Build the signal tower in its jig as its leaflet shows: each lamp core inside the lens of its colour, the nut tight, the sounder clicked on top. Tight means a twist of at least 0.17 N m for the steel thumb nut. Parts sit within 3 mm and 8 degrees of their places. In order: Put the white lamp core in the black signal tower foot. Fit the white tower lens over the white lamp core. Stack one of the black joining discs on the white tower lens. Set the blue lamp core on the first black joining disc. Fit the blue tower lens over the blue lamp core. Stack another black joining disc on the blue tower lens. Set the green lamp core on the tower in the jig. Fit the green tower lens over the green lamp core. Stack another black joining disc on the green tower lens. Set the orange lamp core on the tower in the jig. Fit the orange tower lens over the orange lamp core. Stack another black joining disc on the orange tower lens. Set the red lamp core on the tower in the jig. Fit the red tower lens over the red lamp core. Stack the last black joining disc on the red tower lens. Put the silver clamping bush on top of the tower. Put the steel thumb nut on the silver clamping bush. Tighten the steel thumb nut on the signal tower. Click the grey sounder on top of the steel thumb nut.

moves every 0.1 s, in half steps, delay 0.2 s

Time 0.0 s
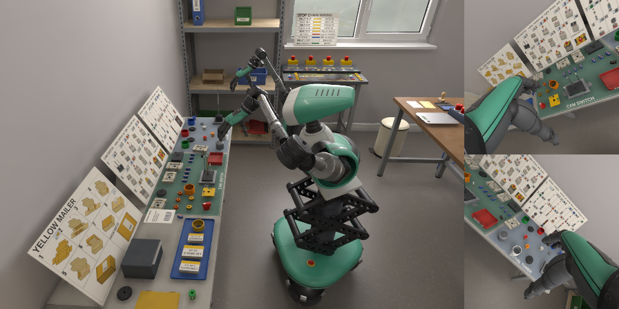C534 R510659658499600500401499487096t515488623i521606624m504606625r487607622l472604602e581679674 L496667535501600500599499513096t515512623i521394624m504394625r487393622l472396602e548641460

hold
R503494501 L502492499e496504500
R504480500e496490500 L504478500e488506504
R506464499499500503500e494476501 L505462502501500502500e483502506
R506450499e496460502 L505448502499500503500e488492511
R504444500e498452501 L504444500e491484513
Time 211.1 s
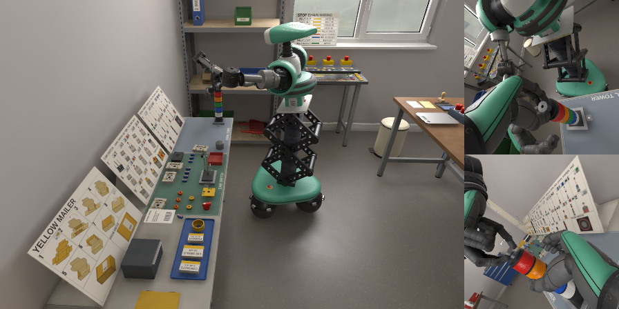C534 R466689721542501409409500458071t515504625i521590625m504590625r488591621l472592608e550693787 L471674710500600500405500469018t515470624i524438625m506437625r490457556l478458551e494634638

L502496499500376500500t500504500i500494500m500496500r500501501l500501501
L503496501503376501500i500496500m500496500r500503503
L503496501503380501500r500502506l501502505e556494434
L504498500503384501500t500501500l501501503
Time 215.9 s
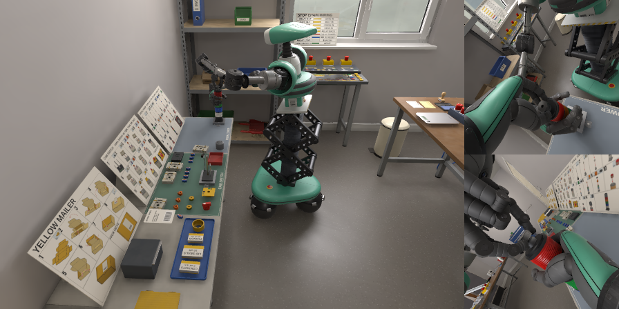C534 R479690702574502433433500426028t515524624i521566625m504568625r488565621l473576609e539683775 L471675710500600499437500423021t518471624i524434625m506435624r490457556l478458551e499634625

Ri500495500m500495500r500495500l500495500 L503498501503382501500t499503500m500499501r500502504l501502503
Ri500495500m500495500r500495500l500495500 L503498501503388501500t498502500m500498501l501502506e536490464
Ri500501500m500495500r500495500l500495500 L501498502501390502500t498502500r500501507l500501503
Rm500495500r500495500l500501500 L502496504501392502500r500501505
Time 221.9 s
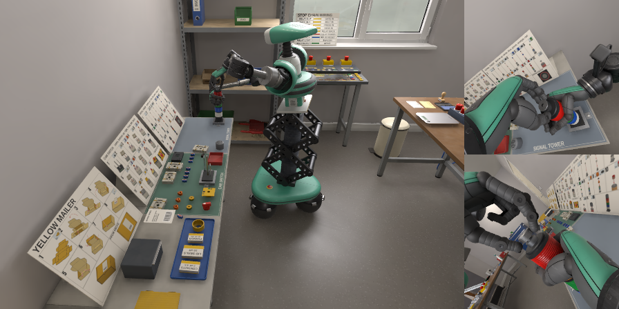C534 R479690702574503433433498426000t516538620i521550622m504544620r488546619l473560608e539682774 L472674710501600500599499513025t515471625i523431625m506431626r490460566l479461560e503618627

Lt500503501i500499501
R498506501500506496500 L498500501500506500500t501488496i499506498m500505498r500500499l500500499
R497506499500514496500 L496500502500516500500t503471487i498514495m499513494r500500497l500500497
R496506497500520496500e523526537 L496500502500522500500t504467484i498517494m499515493l501500497
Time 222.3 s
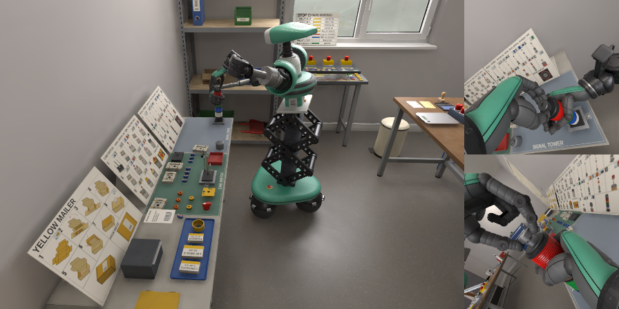C534 R479690702574503433433499426000t516538620i521550622m504544620r488546619l473560608e539682775 L472675710501600500599499514020t515468624i524433626m506435625r490460566l479461559e503618628

R496506497500522496500i499491497l501497499 L498498501500524500500t504467484m499515494r500500497l501499497
R496506497500522496500e527522540 L498498501500524500500t504465481i497518493m500516492r500500497
R496508497500524496500 L498498501500524500500t504465481l500500498
R495508498500526496500 L498498501500524500500r500500497l500500498
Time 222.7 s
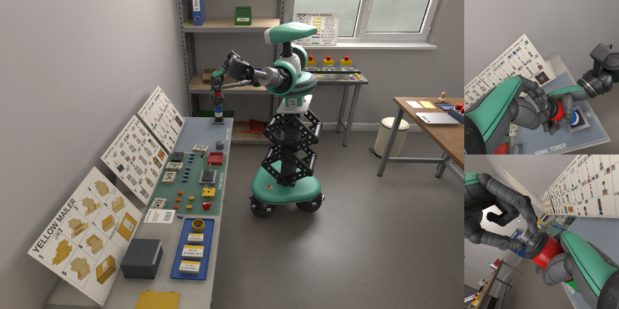C534 R478690701567503426426499433000t515538620i521551622m504544620r488546619l473560608e542686780 L471675710501600500600499502015t516465623i524435625m505437624r490460563l479460556e504620625

R495508498501526497500 L499498503500524500500l500500498
R495508498501526497500 L497498504502524499500
R495508498500528496500 L497498504502524499500t502465481m499515493r500499498l500499498
R495508498500530496500 L499498503501524502500e512504483
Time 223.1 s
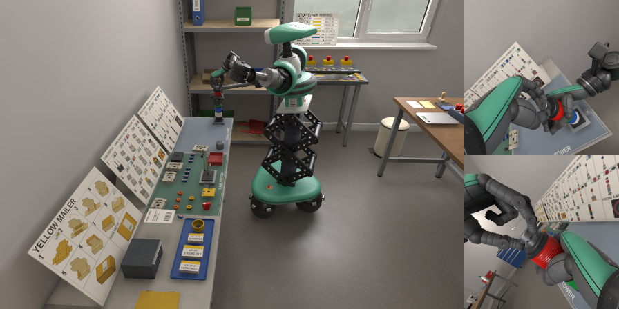C534 R477690700557502418418499443000t515538620i521552623m504544620r488546619l474560607e547689785 L471675710501600499599499486015t517465623i523434625m506437624r490460559l479460554e505622621

R495508498500530496500 L499498503501524502500
R493508499501530497500t500521492i499489495l499498500 L499498503500524500500t501465481r500499499l500499499
R493508499498530496500 L497498504502524499500
R493508499498530496500t501521492i499487494l499497500 L499498503500524500500
